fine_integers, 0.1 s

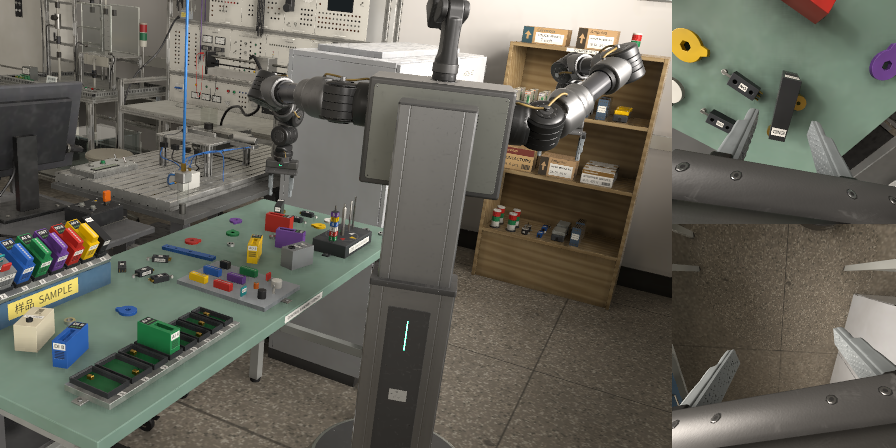R 562 -394 355, 0 0 -100, 0 100 0, 110. L 545 524 98, 0 0 -100, -12 99 0, 58. Base. Camera -1714 -30 761, 94 14 -31, 18 -98 9
56212,-39378,35456,-6,31389,9,11000,54519,52354,9774,1890,-31349,-25,5767,0,0,0

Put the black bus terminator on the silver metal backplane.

56226,-39353,35464,-8,31389,-3,11000,54546,52321,6730,1938,-31370,-22,4448,2,0,3
